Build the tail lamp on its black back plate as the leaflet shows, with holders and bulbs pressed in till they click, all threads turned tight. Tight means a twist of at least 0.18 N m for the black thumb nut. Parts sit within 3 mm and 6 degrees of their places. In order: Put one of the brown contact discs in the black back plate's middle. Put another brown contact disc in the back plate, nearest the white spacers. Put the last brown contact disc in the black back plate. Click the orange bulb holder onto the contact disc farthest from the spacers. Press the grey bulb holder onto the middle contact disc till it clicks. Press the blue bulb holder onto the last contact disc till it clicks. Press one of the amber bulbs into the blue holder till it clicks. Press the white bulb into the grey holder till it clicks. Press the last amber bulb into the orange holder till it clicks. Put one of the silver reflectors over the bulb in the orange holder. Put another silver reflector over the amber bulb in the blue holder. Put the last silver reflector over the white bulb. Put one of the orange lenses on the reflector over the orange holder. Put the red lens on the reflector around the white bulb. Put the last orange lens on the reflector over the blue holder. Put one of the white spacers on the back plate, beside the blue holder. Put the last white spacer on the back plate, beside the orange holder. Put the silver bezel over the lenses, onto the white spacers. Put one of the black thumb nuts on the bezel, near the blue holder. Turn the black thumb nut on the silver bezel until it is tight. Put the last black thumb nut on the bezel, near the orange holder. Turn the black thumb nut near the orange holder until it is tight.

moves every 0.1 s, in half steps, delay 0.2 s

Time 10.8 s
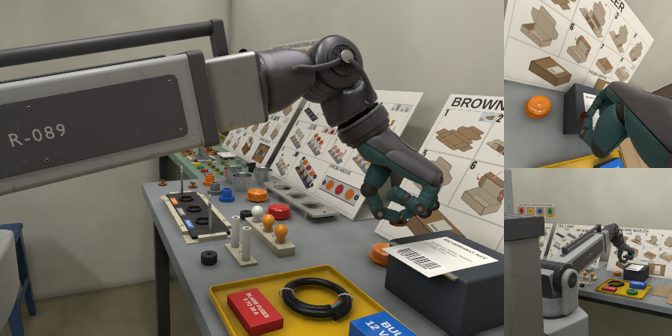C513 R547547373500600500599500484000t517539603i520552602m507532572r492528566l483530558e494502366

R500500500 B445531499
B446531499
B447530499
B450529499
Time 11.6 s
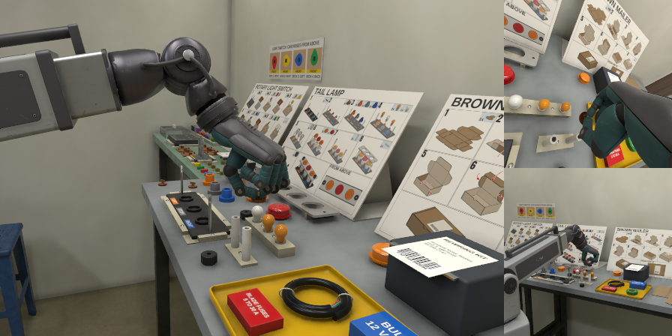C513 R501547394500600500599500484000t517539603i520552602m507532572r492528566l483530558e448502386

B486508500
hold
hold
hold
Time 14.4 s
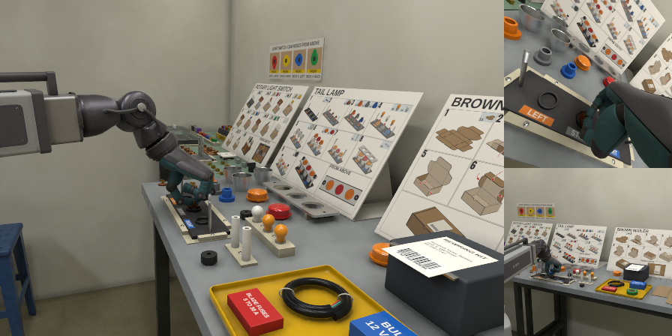C513 R473568439500600500597500524000t517539603i520552602m507532572r492528566l483530558e427518414

R502506499
hold
hold
hold
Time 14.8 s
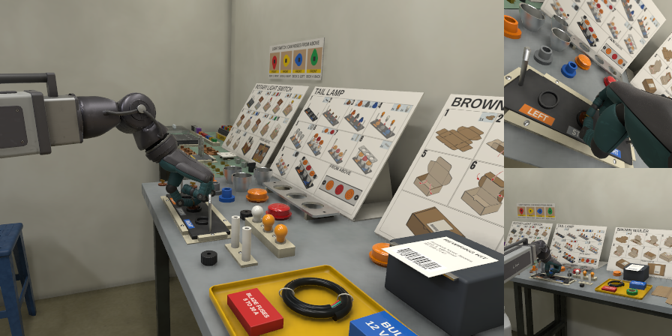C513 R473568439500600500597500524000t517540603i520552602m507532572r492528566l483530558e427518414

R503500496t502503499r500501498l501501500
R503496496
R502492499
R502490499
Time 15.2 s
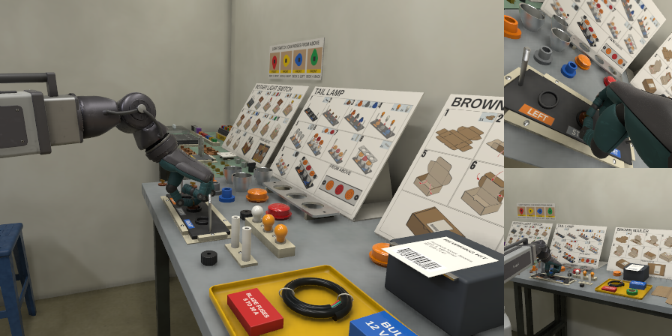C513 R473568439500600500597500524000t518539603i520552602m507532572r492529566l484531558e427518414

R501492497
hold
hold
hold
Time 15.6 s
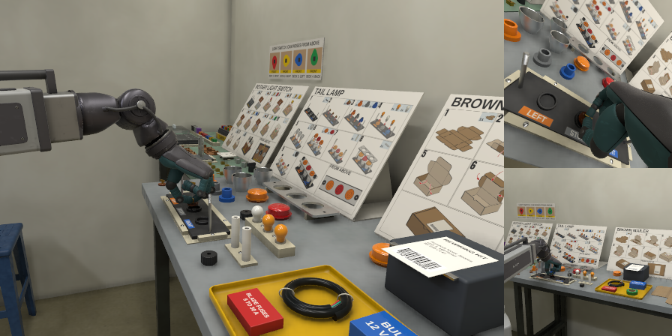C513 R473566439500600500597500524000t518539603i520552602m507532572r492529566l484531557e427517414

R504502498
R505502497
R505504497
R502506499
R502508499
R502508499
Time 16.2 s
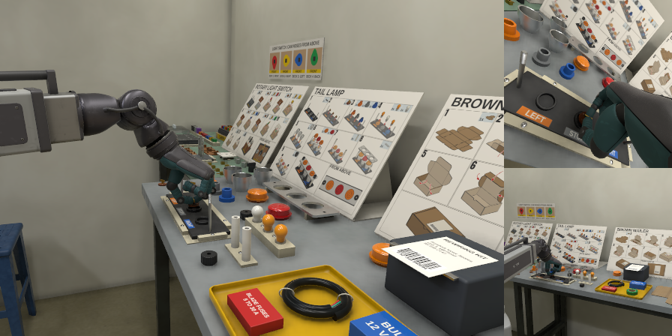C513 R473567439500600500597500524000t518539603i520552602m507532572r492529566l484531557e427517414

R501506497
R501504497
hold
R502500499
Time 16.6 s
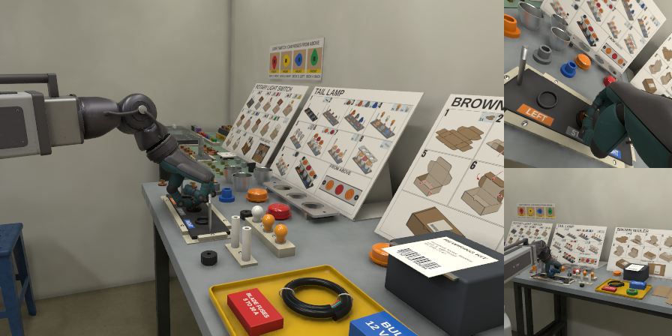C513 R473568439500600500597500524000t518539603i520552602m507532572r492529566l484531557e427519413

hold
hold
Rt500502500i500498499
R502502499t501500500i500499500r500500499l499500500
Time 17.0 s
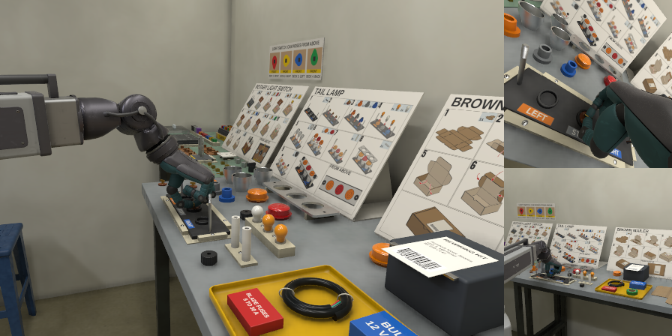C513 R473569439500600500597500524000t518539603i520552602m507532572r492529566l484531557e427519413

R502500499t500499500i500501500r500500499l499500500
Rr500500501l501500500
R502498499t500498500i500501500r500500501l501500500
R502494499i500501500
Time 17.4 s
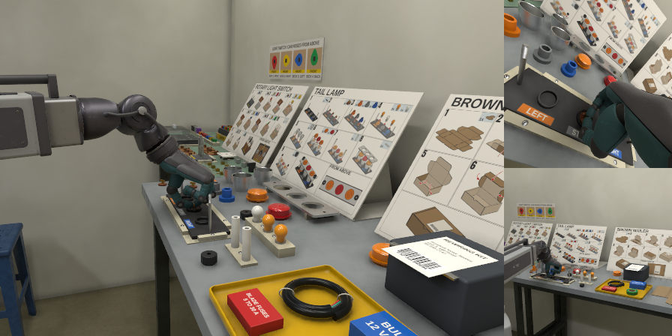C513 R473569439500600500597500524000t518538604i520553603m507532572r492529565l483531557e427519414

R502484499t500494499i499505501m500500501l500500501
R505472504497496499500t500492501i498510502m500502505r500500504l500500502
R514468522492486498500t500491501i498511502m500501506r499499506l499500508
R522470541488478495500t500495500m500500507r499500506l499500505
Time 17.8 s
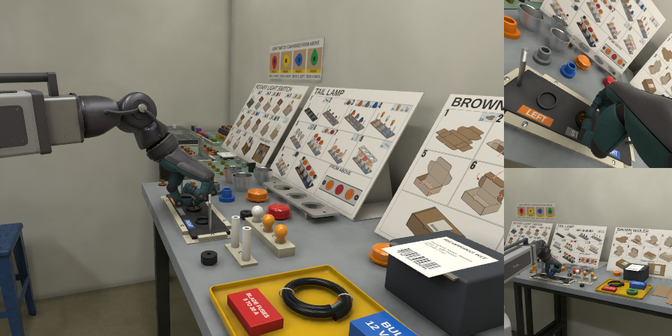C513 R473566440500600500597500525000t518534603i519556603m507532572r492529567l483531558e428516414

R524476553486472494500t499499500m500502509r499502507l499501509
R520482559483470493500t500502500r500501503l500500505
R516488560483468493500t500502500m499503505r500502504l500501506
R511492560484468491500l500501502
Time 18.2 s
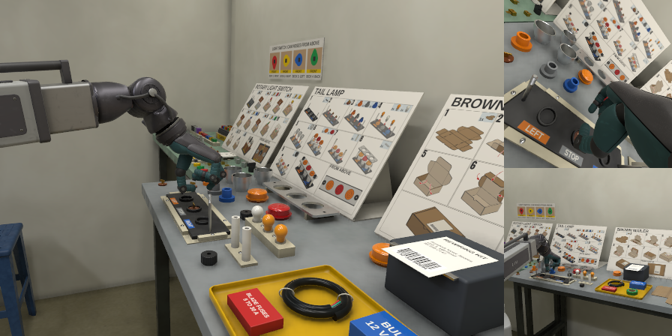C513 R478560449505599490591500541007t518528604i518566605m507534583r491530575l482531566e433511425

R506494558485468490500m500501502l500501502
R500496556487468489500l500501502
R496498556488468486500
R491500555488468486500
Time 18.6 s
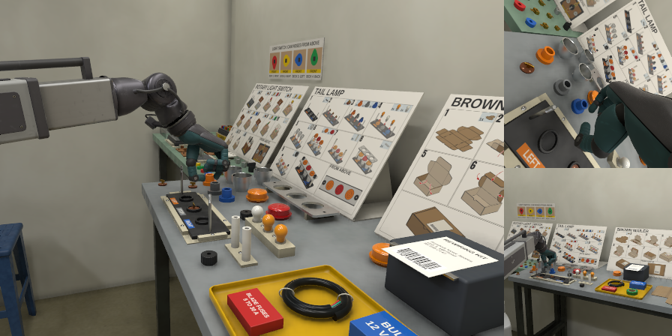C513 R480558462515597480578501562006t518529604i518566605m506536586r492531578l482532569e434510436

R485502553488468486500
R481504553488466486500
R475508552490468485500
R471510552492468484500
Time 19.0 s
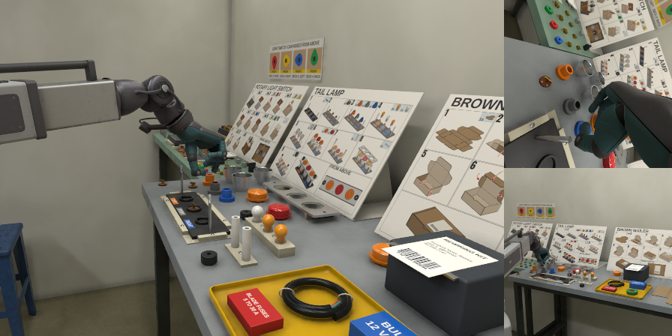C513 R477558475532592476560500580006t518529604i518566605m507536586r492531578l482533570e430512444

R465516550493468483500
R464522544494470485500
R472526533497478490500
R483524518499488494500
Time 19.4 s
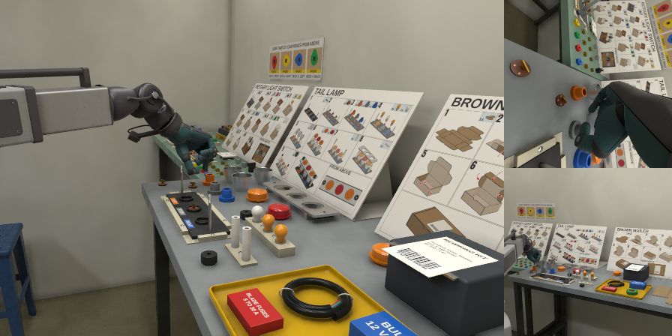C513 R471561486548585479539500592006t518529604i518566605m507536586r492531578l482533570e422518450

R492516506499494498500
R500504500
hold
hold
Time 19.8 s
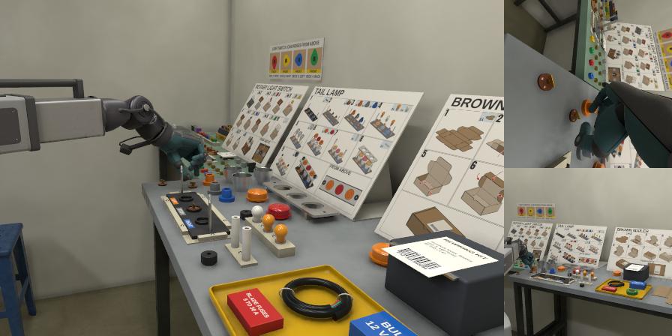C513 R467565490554583482531500595006t518529604i518566605m507536586r492531578l482533570e420521451

hold
R502506499t499502500i500498500
R500514500t500505500i501495499
R500518500
R500520500i501495499
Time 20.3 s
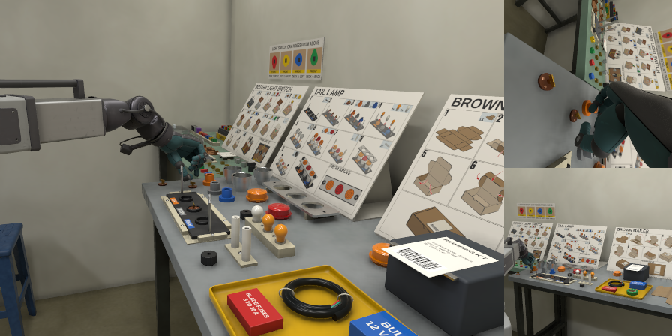C513 R467566490553583483531500595005t517530604i518565605m507536586r492531578l482533570e420522451

R502514499t500502500i501495499
R501508497
Rt500502500i501496499
Rt500503500i500496499
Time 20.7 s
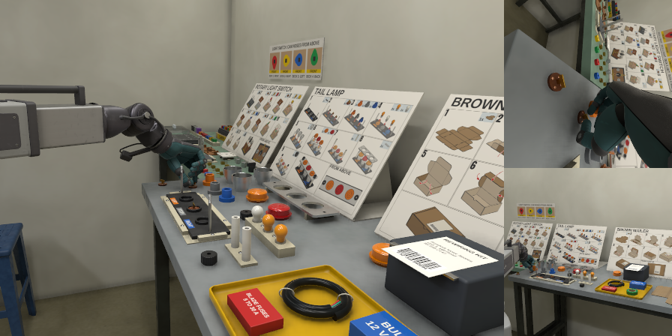C513 R467570490553583483531500595000t518535604i519558604m507536587r492531578l482533570e420525451

Rt500503500i500496499
Rt500504500
Rt500504500
Rt500499499
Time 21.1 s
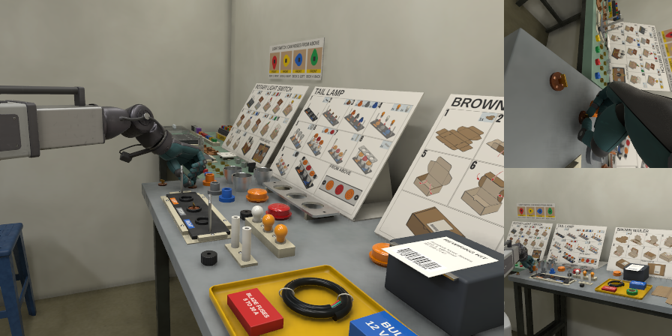C513 R467570490553583483531500595000t518538604i520554603m507536587r492531578l482533570e420525451

Rt500501498i500497498m500500498r500499498l501500499
Rt501503497i501496497m500498496r500499496l501499496
Rm500498496l502499496
Ri501496498m500498496r500499496l502499496
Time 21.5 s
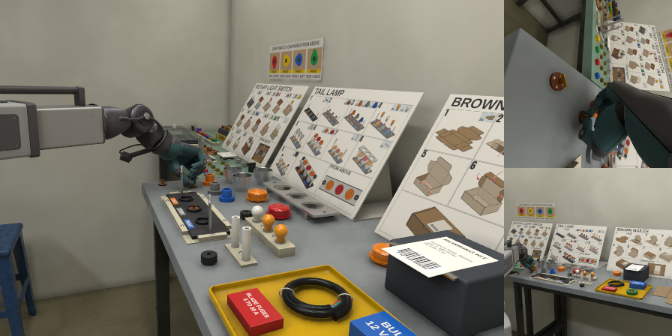C513 R467570490553583483531500595000t517539604i520553602m507536585r492531578l482532570e420525451

Rm500498496r500499496l501499496
Rt500504499m500499496r500499496l501499496
Rt500505498m500499496r500499496l501499496
Rm500499496r500499496l501500497
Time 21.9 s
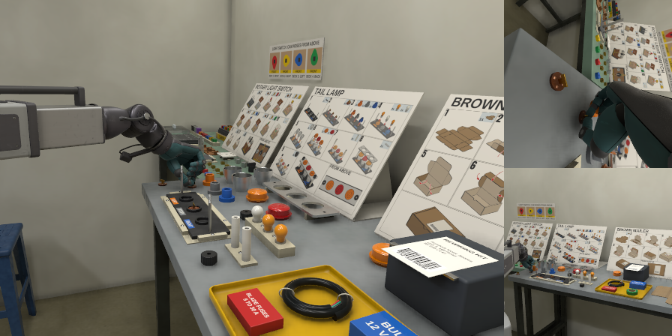C513 R467570490553583483531500595000t518539603i521552602m507533580r492530573l483531564e420525451

Rm500499496r500499496l501500498
Rm500499496r500499496l500500498
R504498498
R504486498m500500497r500500497l500501499
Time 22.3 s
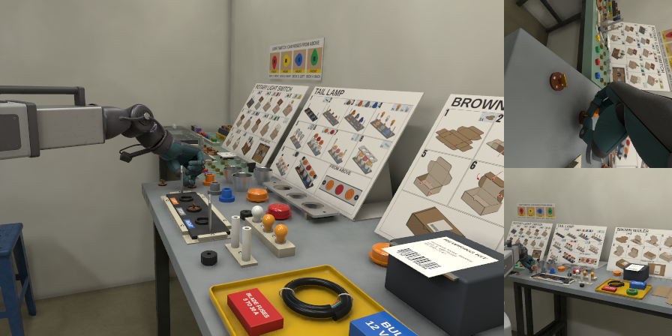C513 R467570490553583483531500595000t517539604i521552602m507532575r492528569l484530560e420525451

R508474494500502500500
R524464476500512500500
R541462458500522500500t501504498m500501499r500501498
R551464442502528499500
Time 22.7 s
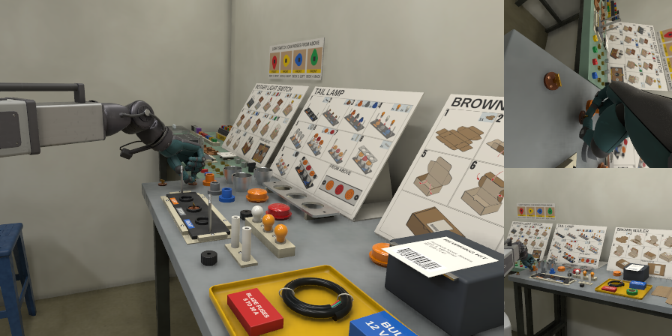C513 R468566489553583482533500595000t517539604i521552602m507532572r492528566l483531558e421521450

R554472431500532500500
R548478425500534500500
R540482422500536500500
R530486421500536500500
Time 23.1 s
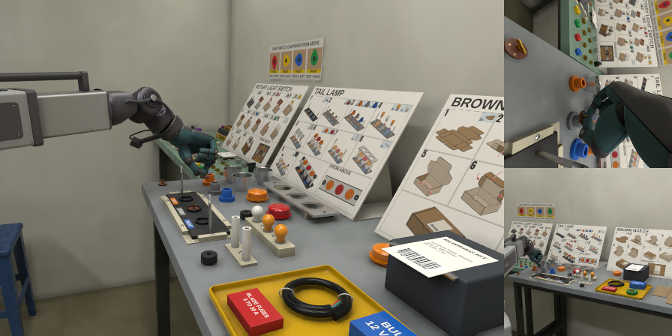C513 R479559476548583471552500585000t518539604i521552602m507533571r492529566l483531558e428515445

R523490420497534499500
R513492418497534499500
R508496417500536500500
R502500415500536500500
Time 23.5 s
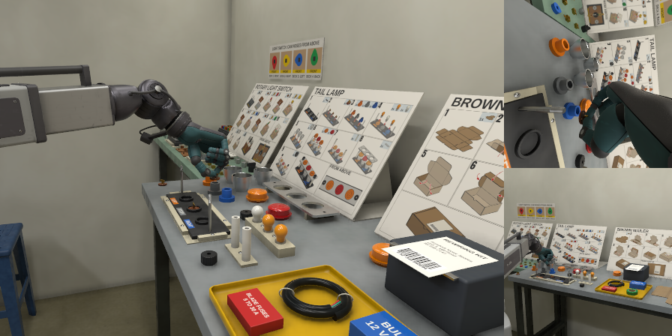C513 R484556458538583460573500569000t518539604i521552602m507533571r492529566l483531558e430513437

R498502415498536501500r499500498
R493506413498534501500
R489512415497534499500
R488524418498532501500
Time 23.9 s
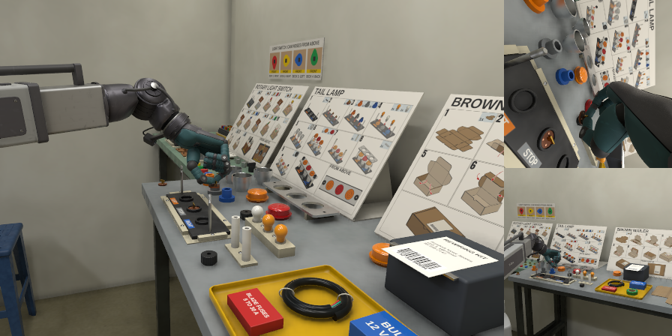C513 R484556439526583451588500547000t518539604i521552602m507533571r492529565l483531558e430514429

R488534430500528500500
R492536455498518501500
R496530480498508501500
R499518494
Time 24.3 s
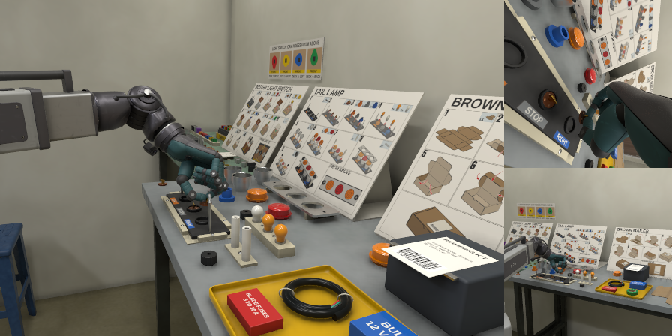C513 R481562423515583447596499526000t518539604i521552602m507533571r492529565l483531558e428519422

hold
hold
R502500499t502505497
hold
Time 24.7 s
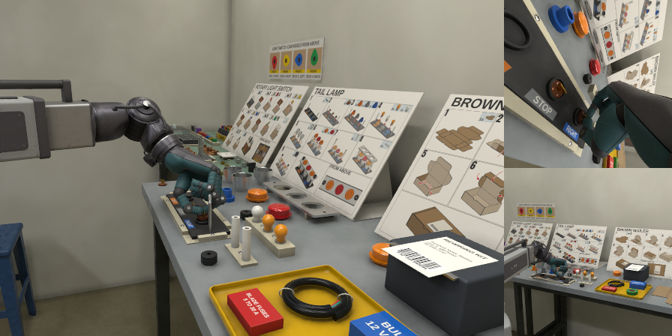C513 R480565421514583446597500525000t518539604i521552602m507533571r492529565l483531558e428521422

R504500498
R505502497
R505504497
R504506498
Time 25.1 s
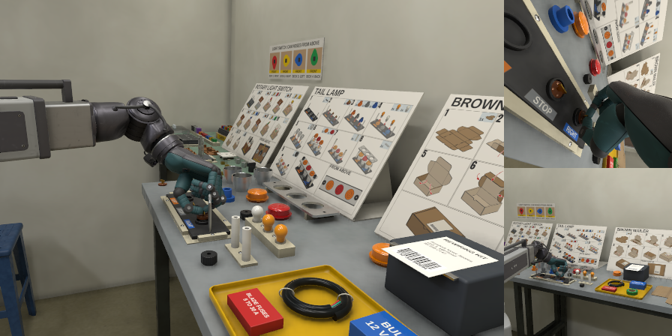C513 R481565421514583446597500525000t518539604i521552602m507533571r492529565l483531558e429521422

R501506497
R501508497
R502508499
R502506499
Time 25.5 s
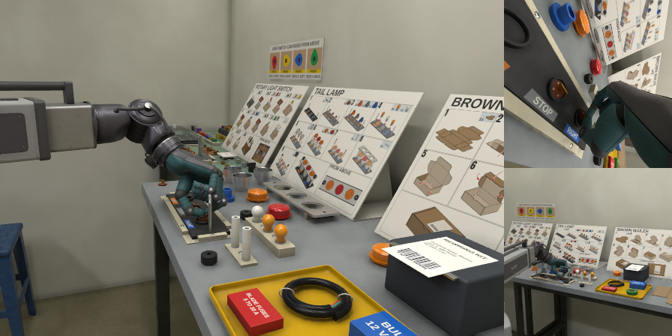C513 R481566421514583446597500525000t518539603i521552602m507533571r492529565l483531558e429522422

hold
R504504498
hold
hold
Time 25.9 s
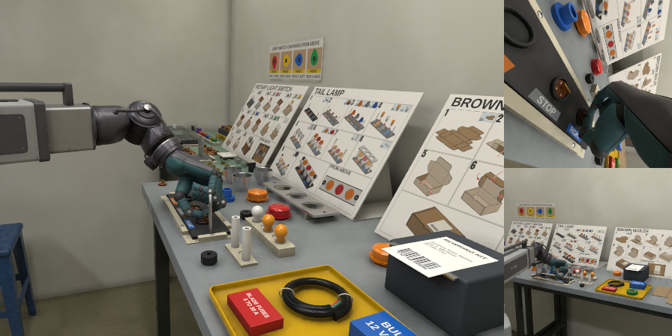C513 R481567421514583446597500525000t518539603i521551601m507533571r492529565l483531558e429523422

R504500498
R504496498
R504492498
R501490497
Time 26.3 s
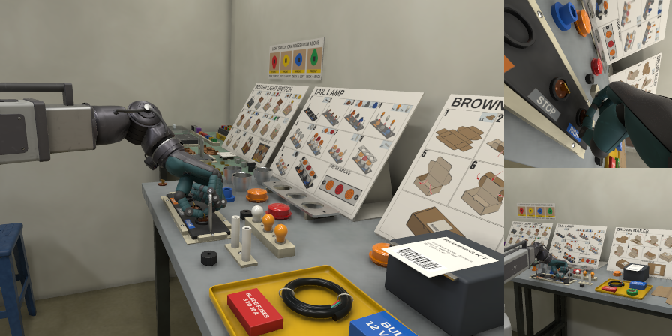C513 R481567421514583446597500525000t518539603i521551601m507533571r492529565l483531558e429522422

hold
R502498499
R502500499500502500500
hold
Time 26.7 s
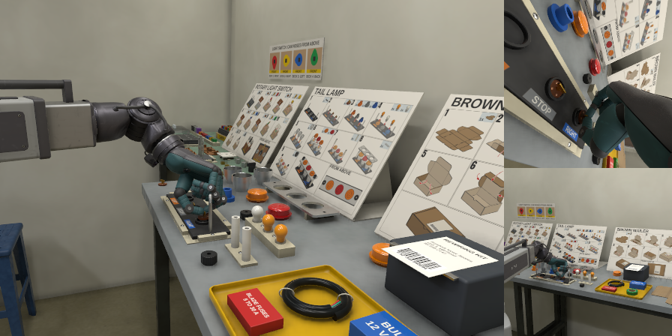C513 R481565421514583446597500525000t519539604i521552602m507533571r492529565l483531558e429521422

hold
R501502497
R501506497
R502508499
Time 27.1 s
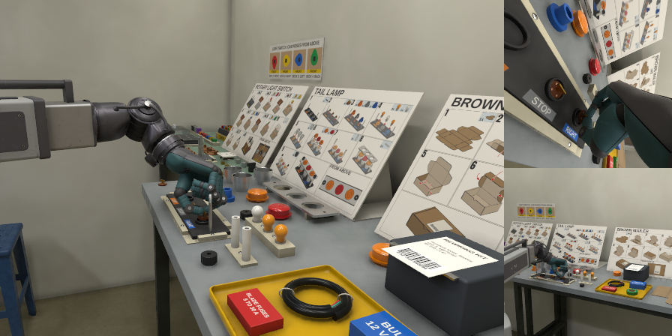C513 R481565421514583446597500524000t519539604i521552602m507533571r492529565l483531558e429521422

R502508499
R500506500
R501506497
hold
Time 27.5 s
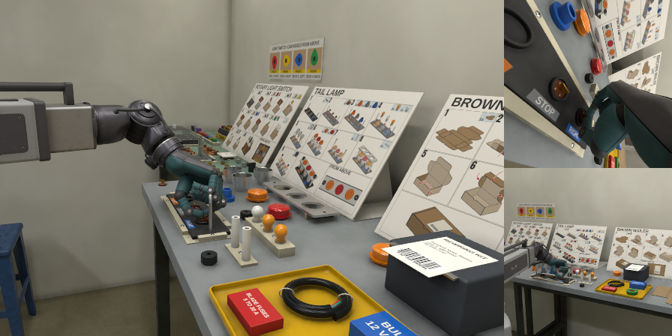C513 R481567421514583446597500524000t519539604i521551602m507533571r492529565l483531558e429522422

hold
hold
Rt500503499i500499500r500500499
R502502499t500500499i500500499r500500501l500500501
Rt500499500i500501500r499500500l499500500
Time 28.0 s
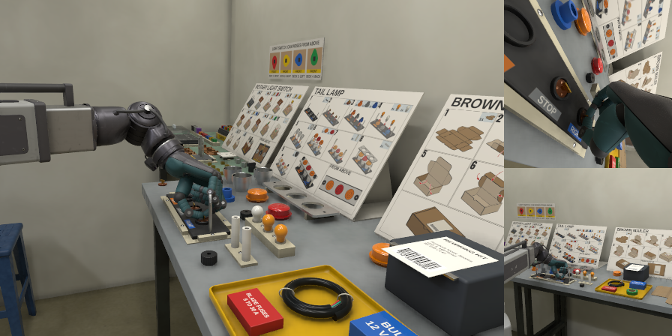C513 R481567421514583446597500524000t519539604i521552602m507533571r492529565l483531558e429523422

R502498499r500500499l501500500
Rt500499500i500501500r500500499l501500500
R501494497t500498500
R501484497t500494501i499505501m500500501r500500501l500500501
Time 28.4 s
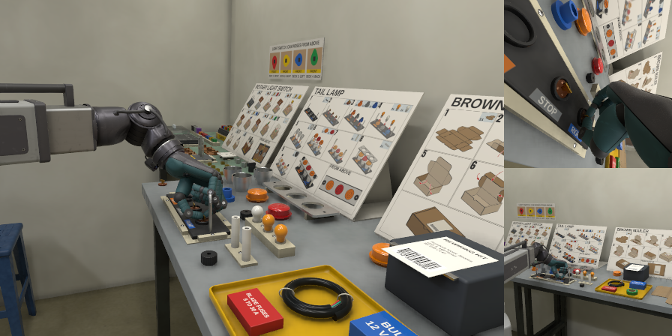C513 R481567421514583446597500524000t518538604i520553602m507533571r492529566l483531557e429523422

R499468503501498502500t500491501i499510503m500501508r500501506l499501504
R492450523505494502500t500491501i498511503m500502509r500501507l500500508
R484440542510488502500t499495501m500503509r500501507l500501509
R476448562514482504500t500500499m500502508r499501506l500501508
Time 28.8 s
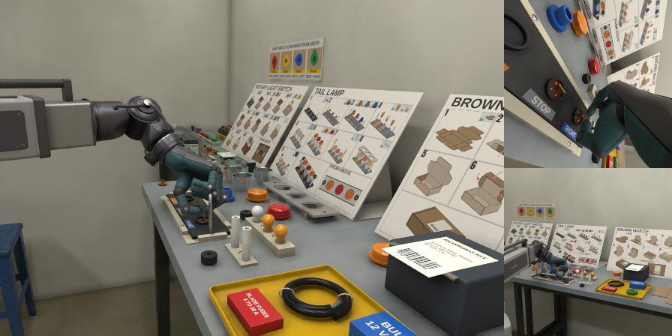C513 R480562422514583447597500525001t518530605i520560604m507533576r492529569l482531560e428517423

R471460579517480507500m499501506r500501503l500500504
R469474587520478508500t500502499r500501502l500501504
R466484590521476509500m500501502r500501501l500501502
R466490590521476509500l500501502
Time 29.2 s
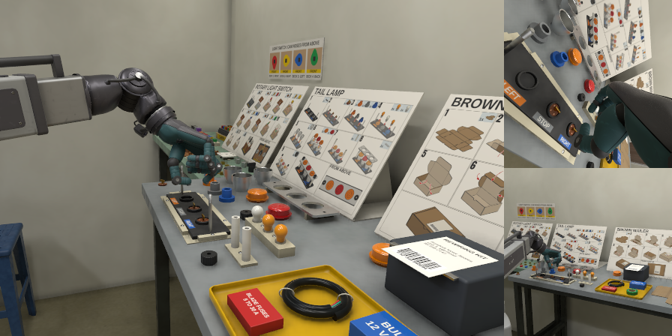C513 R474552438517589458593500538006t518529604i518566605m506535585r492531577l482532568e423507428

R466496590520476512500
R465504588520476512500
R464508589520476512500
R460512587518476513500
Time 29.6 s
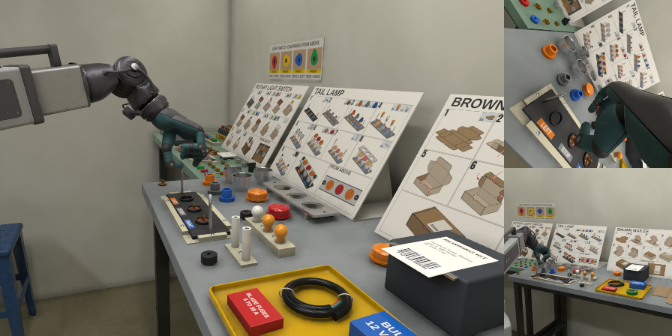C513 R466550459516595474584500554006t518530604i518566605m507536586r491532578l482532570e420504436

R457516586519476515500
R455524582517476516500
R454532579517478516500
R455542569515480515500
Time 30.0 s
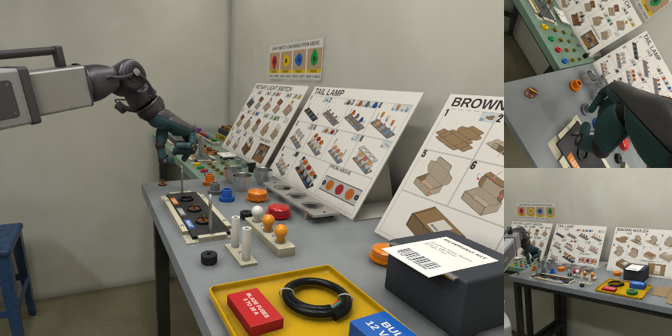C513 R456553479510599489573500568006t518530604i518566605m507536586r491532578l482532570e418506444

R459550556511482512500
R473546535509488509500
R488536515
R497520504
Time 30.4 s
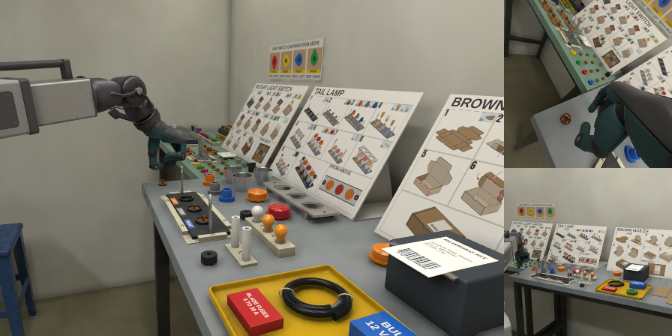C513 R446563493501600498563500578006t518530604i518566605m507536586r491532578l482532570e417514449

hold
hold
hold
R501506497t500503500i500497499
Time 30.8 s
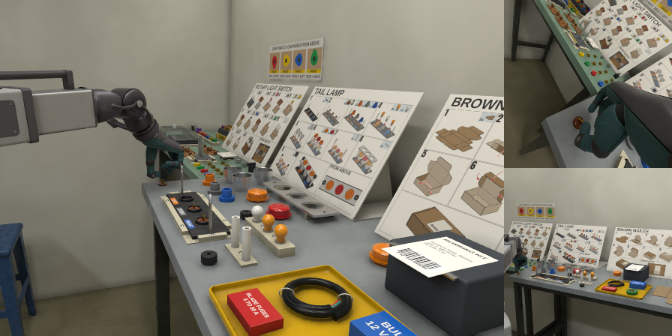C513 R445566494500600500562500579006t518530604i518566605m507536586r491532578l482532570e416516449

R501514497t499505500i500495499
R499518498
R499520498t500503500i501496499
R501516497i501496499
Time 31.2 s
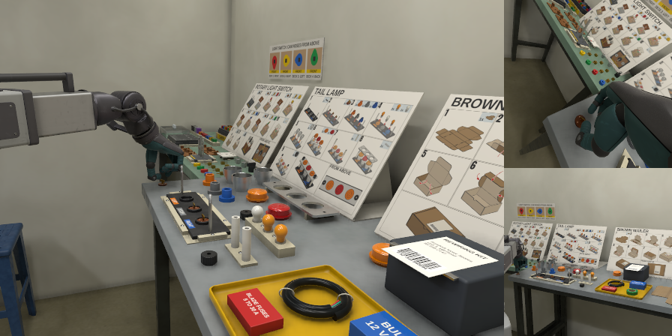C513 R445569494500600500562500579000t517534604i518561604m507536586r491532578l482532570e416519449

R501508497t500502500i500496499
Rt500503500i500496500
R502500499t500503500i500496500
Rt500503500i501496499
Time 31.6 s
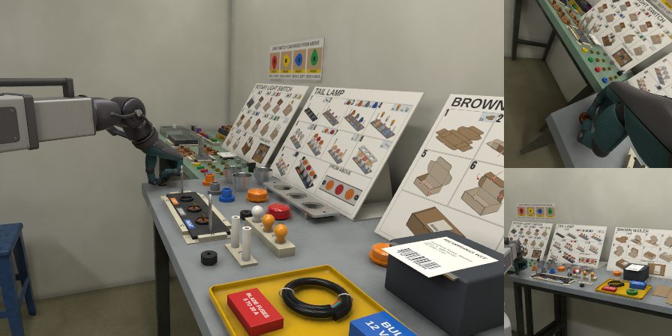C513 R445571494500600500562500579000t517536604i519557603m507536586r491532578l482532570e416521449

Rt500503500
Rt500503500
Rt500500499
Rt501502498i501496498m500499497r500499497l501499498
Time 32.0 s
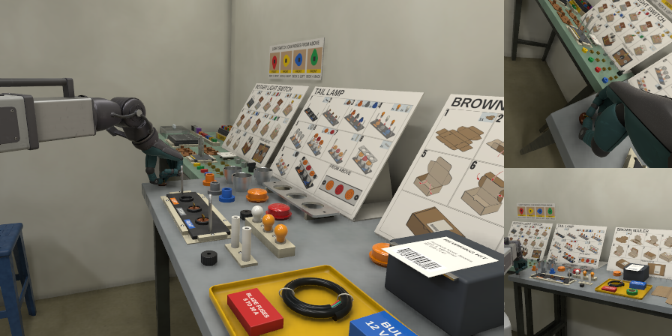C513 R445571494500600500562500579000t517539605i520554603m507536586r491532578l482532570e416521449

Rt501502497i501496497m500498496r500499496l501499496
Rt501504497i501495497m500498496r500499496l502499496
Ri500496498m500498496r500499496l502499496
Rm500498496r500499496l501500496
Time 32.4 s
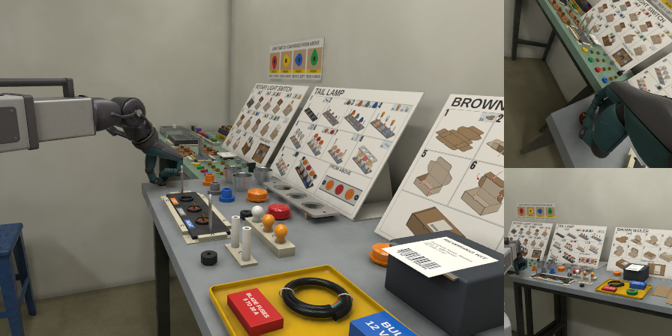C513 R445571494500600500562500579000t518539603i521552602m507535583r492531575l483531566e416521449

Rm500499496r500499496l501499496
Rm500499496r500499496l501499496
Rm500499496r500499496l501500497
Rm500499496r500499496
